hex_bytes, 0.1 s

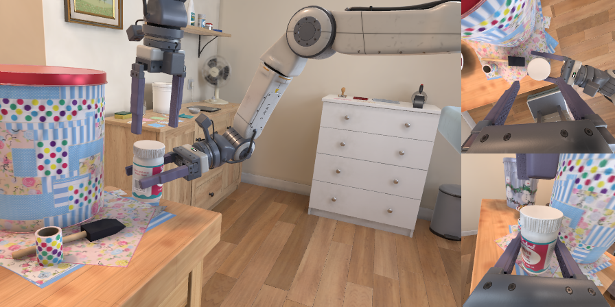R -163 238 659, -79 18 -58, -60 -7 80, 58. L -129 129 651, -7 99 8, 58 -2 81, 80. Camera 335, 2 26 96, 100 -7 0

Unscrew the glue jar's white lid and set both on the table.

82B7BD7F58A68037C0670800800800800800800000
